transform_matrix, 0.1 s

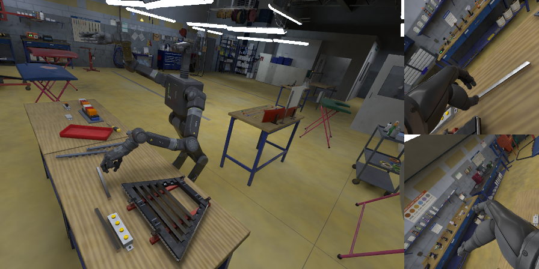R 555 -243 1530, 87 47 -11, 47 -88 -1, 96, tips 15 -12 123, 21 106 124, 4 106 125, -13 107 122, -28 104 102. L 576 374 958, 20 8 -98, -98 0 -20, 23, tips 15 -28 124, 23 -66 125, 7 -65 125, -10 -40 66, -21 -39 60. Base. Camera 716 1221 1587, -57 -71 -43, -81 56 15
right matrix: 0.107 0.473 0.874 0.555 0.044 -0.881 0.471 -0.243 0.993 -0.012 -0.115 1.530; gripper: 0.096; thumb: 0.015 -0.012 0.123; index: 0.021 0.106 0.124; middle: 0.004 0.106 0.125; ring: -0.013 0.107 0.122; little: -0.028 0.104 0.102
left matrix: 0.014 -0.980 0.200 0.576 -0.997 0.001 0.077 0.374 -0.076 -0.201 -0.977 0.958; gripper: 0.023; thumb: 0.015 -0.028 0.124; index: 0.023 -0.066 0.125; middle: 0.007 -0.065 0.125; ring: -0.010 -0.040 0.066; little: -0.021 -0.039 0.060
base: 0.000 0.000 0.000

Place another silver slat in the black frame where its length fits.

right matrix: 0.105 0.474 0.874 0.555 0.044 -0.880 0.472 -0.243 0.994 -0.011 -0.113 1.530
left matrix: -0.001 -0.991 0.136 0.603 -1.000 0.003 0.013 0.344 -0.013 -0.136 -0.991 0.937; index: 0.023 -0.067 0.125; middle: 0.007 -0.066 0.125
